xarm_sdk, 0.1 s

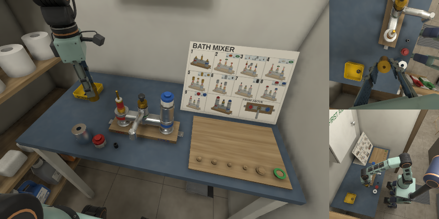R 448 126 183, 0 -1 -100, -88 -48 0, 40. Base. Camera 62 -217 528, 69 12 -71, 19 -98 2
arm.set_servo_cartesian([448.5, 125.8, 183.3, -180.0, -0.5, -61.1])
arm.set_gripper_position(244)
base.move(0.0, 0.0, 0.0)

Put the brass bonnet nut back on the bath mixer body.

arm.set_servo_cartesian([448.4, 90.8, 225.6, -180.2, 0.0, -45.5])
arm.set_gripper_position(188)
base.move(-0.1, -0.1, 0.0)
